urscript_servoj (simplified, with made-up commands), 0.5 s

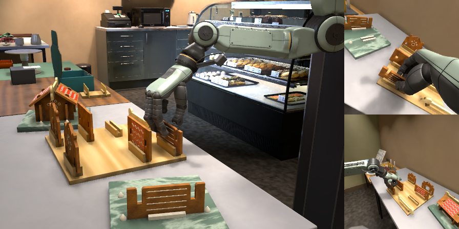R joints 25 -11 106 20 -63 -26, 474 -91 72, 0 9 -100, 100 -2 0, 12, tips 20 41 148, 30 72 150, 8 72 150, -14 48 79. Torso joints 822. Camera 898 668 371, -47 -83 -29, -87 49 1
servoj([0.4368, -0.1980, 1.8486, 0.3474, -1.0983, -0.4568])
rq_move(229)
set_thumb([0.020, 0.041, 0.148])
set_index([0.030, 0.072, 0.150])
set_middle([0.008, 0.072, 0.150])
set_ring([-0.014, 0.048, 0.079])
set_torso([0.822])

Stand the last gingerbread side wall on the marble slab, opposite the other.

servoj([0.4369, -0.1978, 1.8370, 0.3496, -1.0850, -0.4613])
rq_move(255)
set_thumb([0.019, 0.043, 0.149])
set_index([0.031, 0.063, 0.150])
set_middle([0.008, 0.063, 0.150])
set_ring([-0.014, 0.048, 0.080])
